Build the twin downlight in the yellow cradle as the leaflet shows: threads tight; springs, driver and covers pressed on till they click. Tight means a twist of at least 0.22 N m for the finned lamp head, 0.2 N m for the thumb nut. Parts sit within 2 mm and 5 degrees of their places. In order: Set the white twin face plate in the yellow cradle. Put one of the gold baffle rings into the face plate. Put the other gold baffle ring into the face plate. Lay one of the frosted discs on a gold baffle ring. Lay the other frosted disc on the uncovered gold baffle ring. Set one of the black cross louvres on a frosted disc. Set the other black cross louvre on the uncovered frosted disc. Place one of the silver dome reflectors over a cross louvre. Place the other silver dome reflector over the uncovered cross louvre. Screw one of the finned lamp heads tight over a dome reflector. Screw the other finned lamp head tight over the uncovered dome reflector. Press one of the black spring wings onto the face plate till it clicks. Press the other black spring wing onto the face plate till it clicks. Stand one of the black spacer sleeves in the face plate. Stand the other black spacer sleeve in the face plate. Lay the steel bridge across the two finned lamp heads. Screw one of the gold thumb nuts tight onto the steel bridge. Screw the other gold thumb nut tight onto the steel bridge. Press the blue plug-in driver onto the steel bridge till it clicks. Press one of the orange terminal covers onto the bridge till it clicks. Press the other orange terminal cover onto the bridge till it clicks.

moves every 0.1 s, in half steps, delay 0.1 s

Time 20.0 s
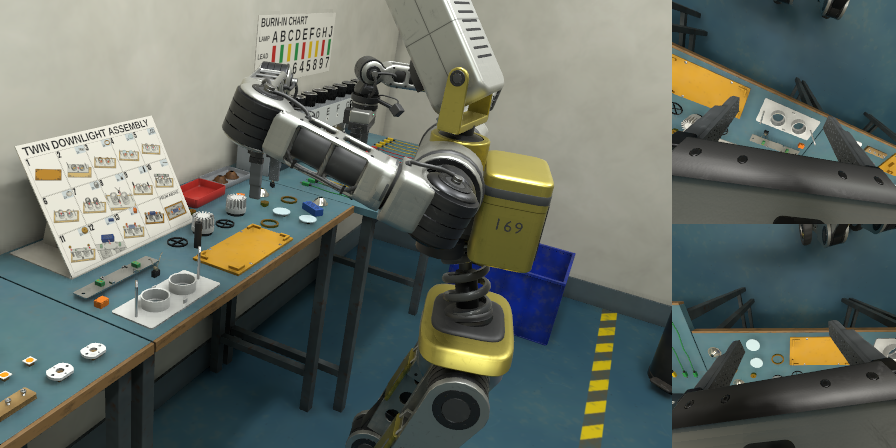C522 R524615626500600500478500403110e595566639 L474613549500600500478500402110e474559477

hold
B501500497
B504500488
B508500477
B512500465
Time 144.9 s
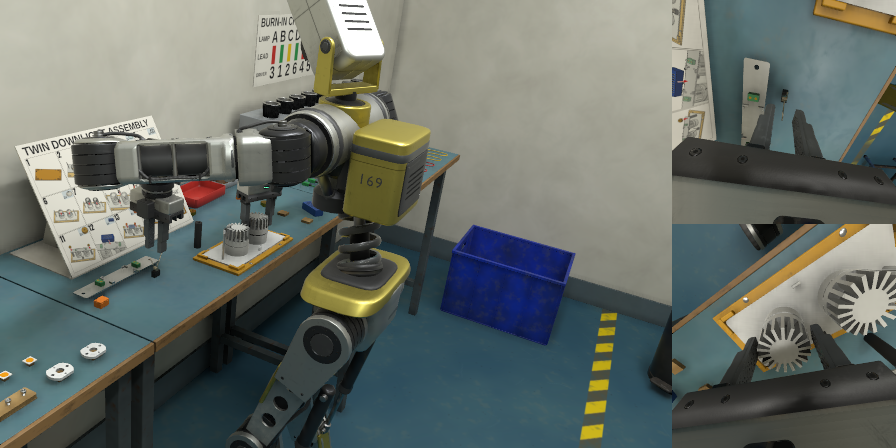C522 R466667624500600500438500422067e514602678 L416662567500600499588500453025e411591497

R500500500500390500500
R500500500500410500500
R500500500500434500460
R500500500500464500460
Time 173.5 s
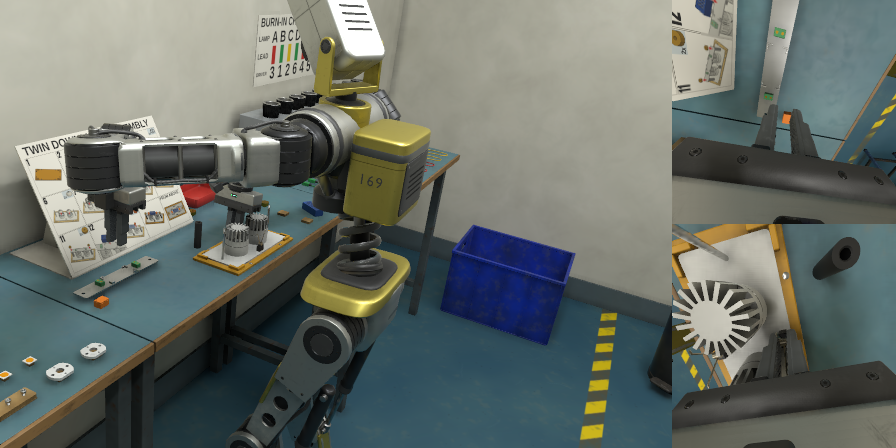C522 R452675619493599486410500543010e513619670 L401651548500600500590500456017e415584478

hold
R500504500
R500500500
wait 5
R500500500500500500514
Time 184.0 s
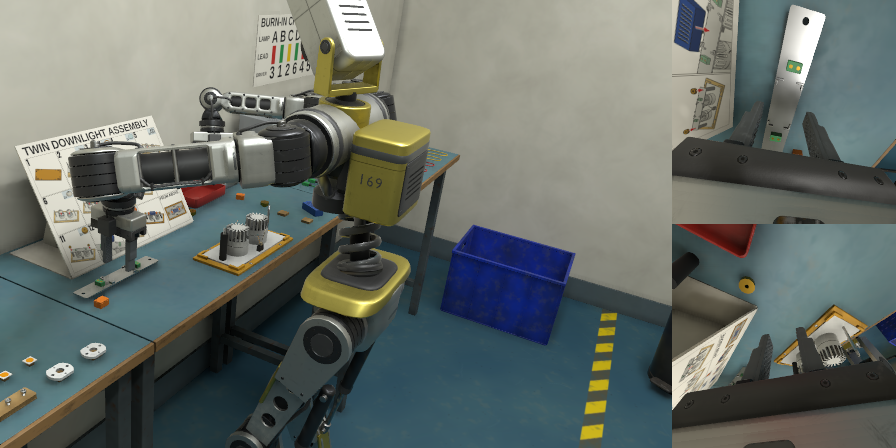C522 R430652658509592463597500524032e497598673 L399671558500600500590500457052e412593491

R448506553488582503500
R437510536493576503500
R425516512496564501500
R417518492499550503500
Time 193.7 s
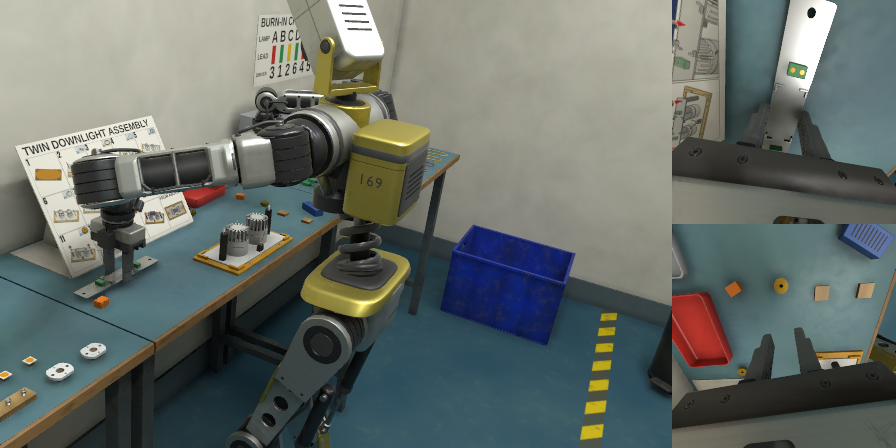C522 R461652680499600500596501473028e533591682 L398678558501600500590499457038e412597493

L507446508
R502500499 L525432527
L550434545e491470525
L569448561e489478549
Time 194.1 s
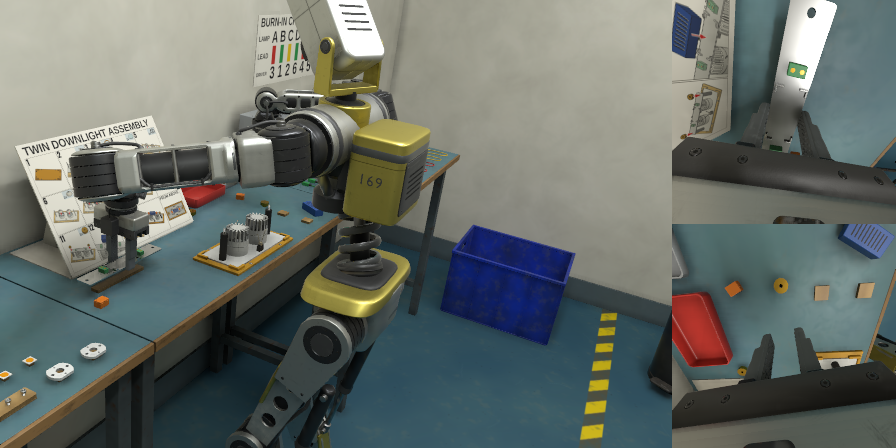C522 R461652680499600500596501473028e533591682 L401669561501600500590500457038e412593492

L577466569e491488559
L580474572
L582474573
L582474573
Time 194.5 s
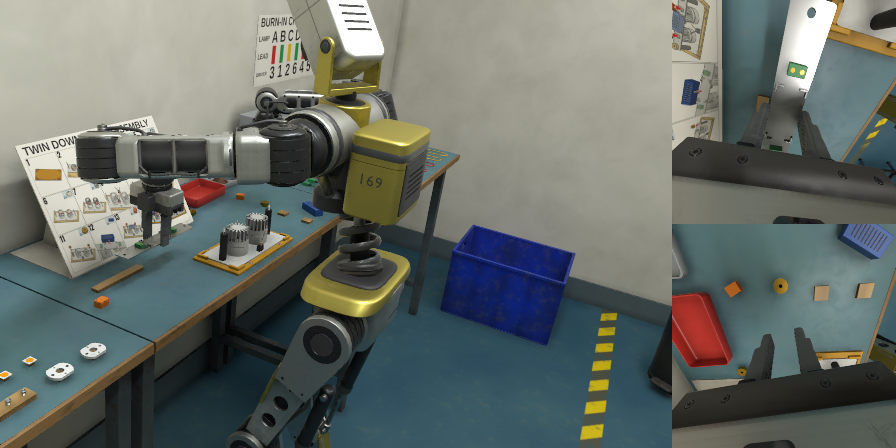C522 R461652680499600500596501473028e533591682 L417660575500600500590500457038e410590505

L582474571
L582474571
L581472574
L581472574
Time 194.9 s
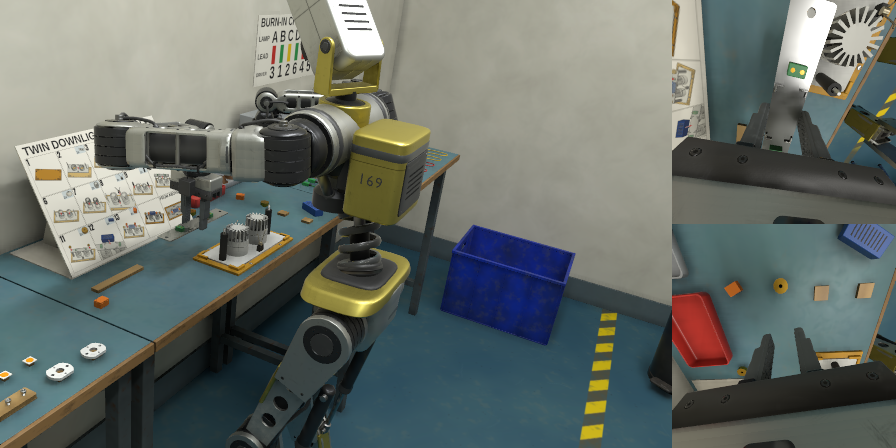C522 R461652680499600500596501473028e533591682 L435655591500600500590499457038e412589523

L580474572
L576476567
L569480561
L555494547
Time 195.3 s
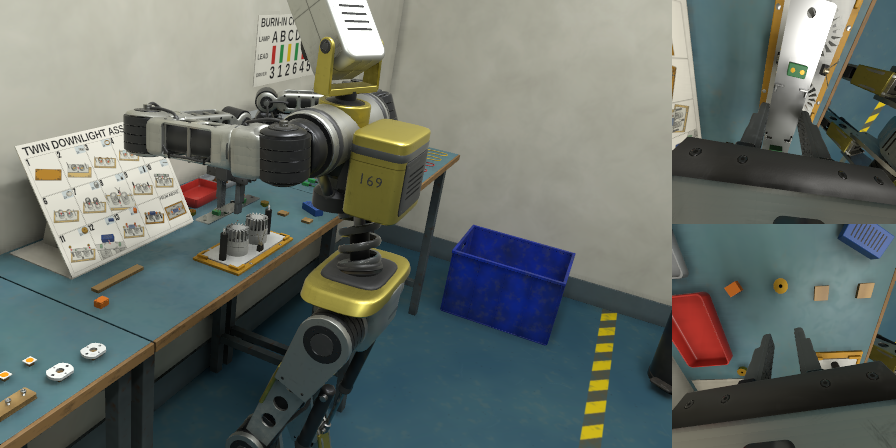C522 R461652680499600500596501473028e533591682 L452649606500600499590499457038e419588543

L537508533
L517522517
L507526506
L503518501
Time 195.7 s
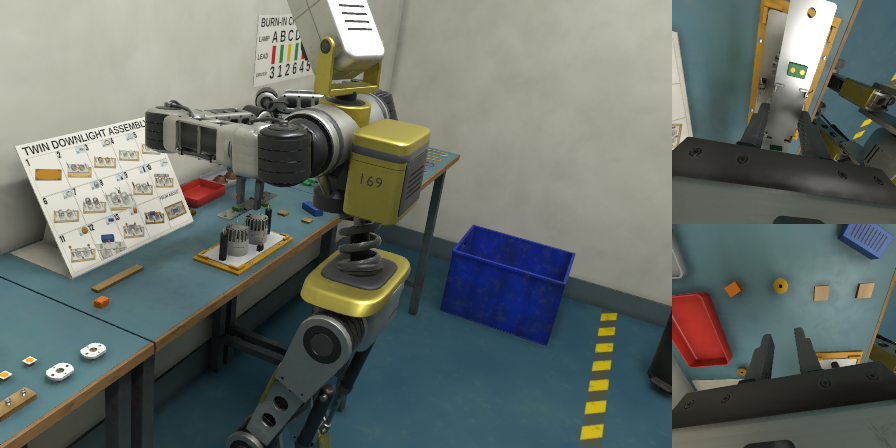C522 R461652680499600500596501473028e533591682 L461651614500600499590499457038e425589552

hold
hold
hold
L497506499
L497514499501502502500
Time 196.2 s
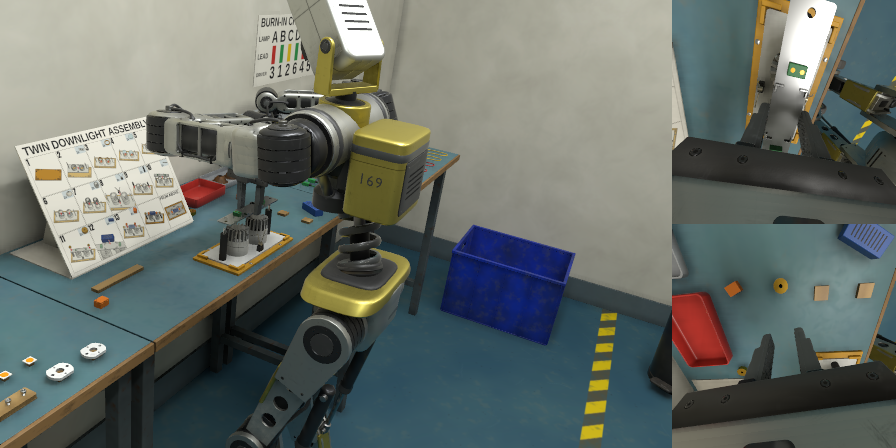C522 R461652680499600500596501473028e533591682 L461653614500600500590499457038e425591552

L500514500
L500508500
L500506500
L500506500
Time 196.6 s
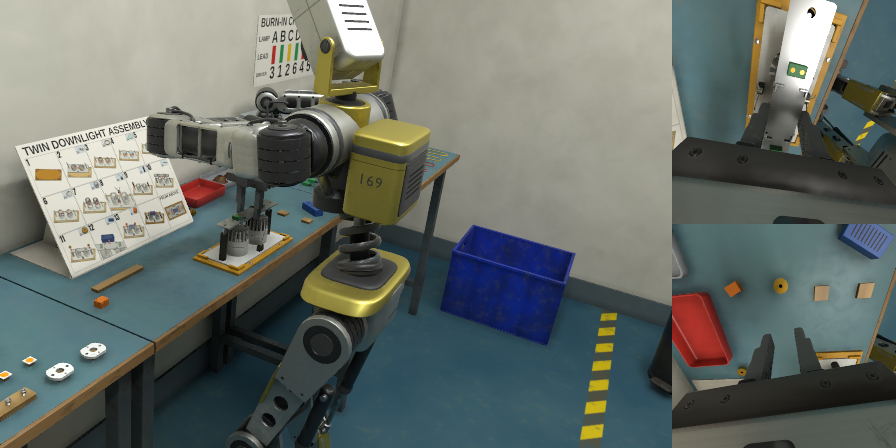C522 R461652680499600500596501473028e533591682 L461656614500600500590500456038e425592552

L500508500
L500506500
L500504500
hold
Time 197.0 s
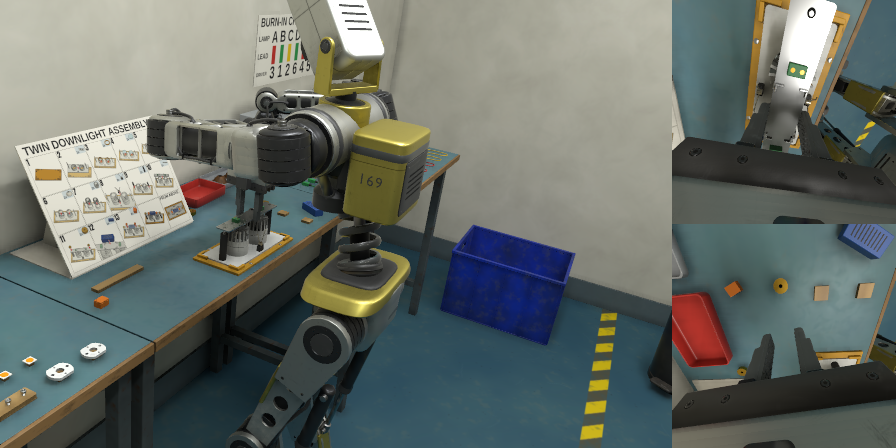C522 R461652680499600500596501473028e533591682 L461657614500600500590500456038e426593552

hold
hold
L500504500
L500512500
L500512500
